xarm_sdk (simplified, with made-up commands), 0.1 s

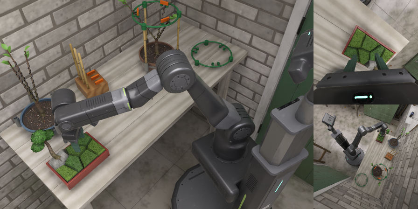R 259 584 134, 0 0 -100, -85 53 0, 53. Base. Camera -442 607 1062, 59 -30 -75, -47 -88 -2
arm.set_servo_cartesian([259.3, 584.5, 134.2, -179.9, -0.1, -122.0])
arm.set_gripper_position(412)
base.move(0.0, 0.0, 0.0)

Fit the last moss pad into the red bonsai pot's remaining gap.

arm.set_servo_cartesian([223.1, 571.3, 172.5, -179.9, -0.1, -122.0])
arm.set_gripper_position(721)
